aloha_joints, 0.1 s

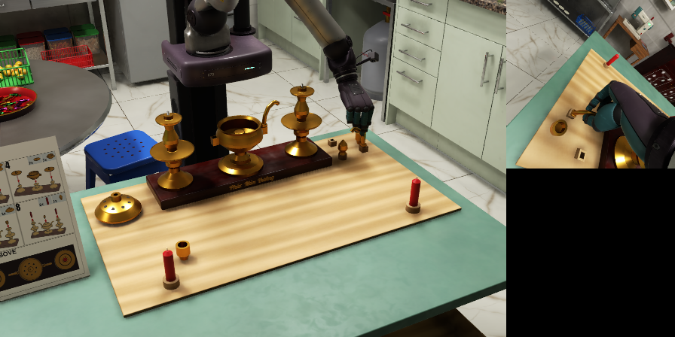R joints -13 52 41 112 74 -51 -53, 443 298 79, 0 0 -100, 100 1 0, 0, tips 15 35 125, 16 57 126, 7 43 72, -10 40 64, -21 39 58. Torso joints 728. Base. Camera 1680 -517 809, -80 32 -50, 38 92 -3
[-0.229, 0.899, 0.708, 1.956, 1.283, -0.883, -0.927, 0.00, 0.015, 0.035, 0.125, 0.016, 0.057, 0.126, 0.007, 0.043, 0.072, -0.010, 0.040, 0.064, -0.021, 0.039, 0.058, 0.728, 0.000, 0.000, 0.000]

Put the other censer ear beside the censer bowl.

[-0.229, 0.899, 0.708, 1.956, 1.283, -0.883, -0.927, 0.00, 0.017, 0.050, 0.119, 0.018, 0.043, 0.120, 0.007, 0.043, 0.070, -0.010, 0.040, 0.061, -0.020, 0.039, 0.056, 0.728, 0.000, 0.000, 0.000]
